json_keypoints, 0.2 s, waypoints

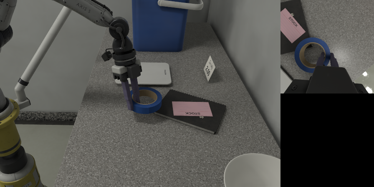R 405 315 973, 26 -1 -97, -1 -100 1, 19. Camera 875 -117 1469, -58 57 -58, 69 72 1
{"arm": {"points": [374.4, 316.5, 1088.8, 405.5, 334.3, 972.7, 405.1, 295.7, 973.0]}}

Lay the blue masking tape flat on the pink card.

{"arm": {"points": [412.5, 361.0, 1089.6, 444.2, 370.4, 973.8, 444.0, 350.4, 973.9]}}
